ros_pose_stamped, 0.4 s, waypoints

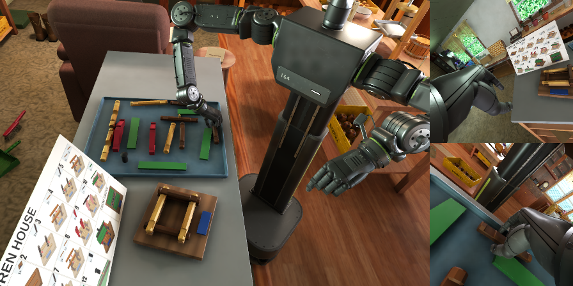R 218 -275 24, -9 9 -99, -64 76 13, 15, tips 13 20 104, 13 59 105, 5 36 62, -8 34 56, -18 33 50. L 509 220 375, 19 -21 -96, -91 32 -25, 18, tips 13 -18 104, 13 -61 105, 5 -37 62, -8 -34 56, -18 -33 50. Base. Camera 960 242 861, -57 -39 -72, -64 76 11
right_pose: {position: {x: 0.2184, y: -0.2754, z: 0.0244}, orientation: {x: 0.344, y: -0.937, z: -0.058, w: 0.026}}
right_gripper: {position: 0.0151}
right_thumb: {thumb_x: 0.0127, thumb_y: 0.0199, thumb_z: 0.1043}
right_index: {index_x: 0.0130, index_y: 0.0590, index_z: 0.1050}
right_middle: {middle_x: 0.0049, middle_y: 0.0362, middle_z: 0.0619}
right_ring: {ring_x: -0.0084, ring_y: 0.0339, ring_z: 0.0558}
right_little: {little_x: -0.0182, little_y: 0.0328, little_z: 0.0498}
left_pose: {position: {x: 0.5092, y: 0.2201, z: 0.3749}, orientation: {x: -0.567, y: 0.811, z: -0.143, w: 0.017}}
left_gripper: {position: 0.0181}
left_thumb: {thumb_x: 0.0126, thumb_y: -0.0180, thumb_z: 0.1044}
left_index: {index_x: 0.0128, index_y: -0.0607, index_z: 0.1053}
left_middle: {middle_x: 0.0054, middle_y: -0.0366, middle_z: 0.0621}
left_ring: {ring_x: -0.0082, ring_y: -0.0340, ring_z: 0.0558}
left_little: {little_x: -0.0178, little_y: -0.0327, little_z: 0.0500}
base: {forward: 0.0000, left: 0.0000, turn_left: 0.000}

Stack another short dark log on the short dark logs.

right_pose: {position: {x: 0.2187, y: -0.2746, z: 0.0227}, orientation: {x: 0.345, y: -0.939, z: 0.000, w: 0.002}}
right_gripper: {position: 0.0147}
right_thumb: {thumb_x: 0.0128, thumb_y: 0.0197, thumb_z: 0.1043}
right_index: {index_x: 0.0129, index_y: 0.0589, index_z: 0.1049}
right_middle: {middle_x: 0.0048, middle_y: 0.0362, middle_z: 0.0620}
right_ring: {ring_x: -0.0085, ring_y: 0.0332, ring_z: 0.0553}
right_little: {little_x: -0.0180, little_y: 0.0328, little_z: 0.0499}
left_pose: {position: {x: 0.5093, y: 0.2201, z: 0.3749}, orientation: {x: -0.567, y: 0.811, z: -0.143, w: 0.017}}
left_gripper: {position: 0.0178}
left_thumb: {thumb_x: 0.0128, thumb_y: -0.0185, thumb_z: 0.1043}
left_index: {index_x: 0.0121, index_y: -0.0608, index_z: 0.1054}
left_middle: {middle_x: 0.0053, middle_y: -0.0366, middle_z: 0.0617}
left_ring: {ring_x: -0.0082, ring_y: -0.0341, ring_z: 0.0559}
left_little: {little_x: -0.0181, little_y: -0.0327, little_z: 0.0504}
base: {forward: 0.0000, left: -0.0001, turn_left: 0.000}
